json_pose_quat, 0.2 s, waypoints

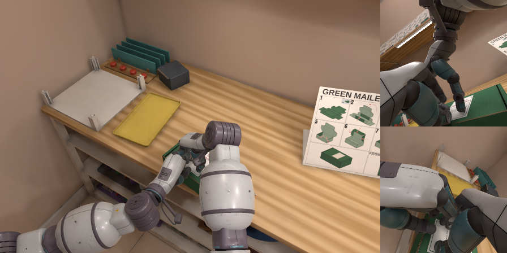R 683 48 895, 0 0 -100, 22 98 0, 35, tips 21 29 153, 30 85 154, 6 85 154. L 659 50 910, 75 10 -66, -63 -20 -75, 8, tips 21 -38 153, 24 -78 155, 9 -54 93. Base. Camera 171 -375 1770, 53 44 -72, 61 -79 -4
{"right": {"position": [0.683, 0.048, 0.895], "rotation": [0.001, 0.109, 0.994, -0.001], "gripper": 0.035, "thumb": [0.021, 0.029, 0.153], "index": [0.030, 0.085, 0.154], "middle": [0.006, 0.085, 0.154]}, "left": {"position": [0.659, 0.050, 0.910], "rotation": [0.295, -0.718, 0.558, -0.293], "gripper": 0.008, "thumb": [0.021, -0.038, 0.153], "index": [0.024, -0.078, 0.155], "middle": [0.009, -0.054, 0.093]}, "base": [0.000, 0.000, 0.000]}

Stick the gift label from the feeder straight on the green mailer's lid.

{"right": {"position": [0.684, 0.047, 0.888], "rotation": [0.000, 0.110, 0.994, -0.004], "gripper": 0.037, "thumb": [0.021, 0.030, 0.153], "index": [0.030, 0.086, 0.154], "middle": [0.005, 0.086, 0.155]}, "left": {"position": [0.660, 0.051, 0.910], "gripper": 0.010, "thumb": [0.021, -0.035, 0.153], "index": [0.023, -0.080, 0.155]}}
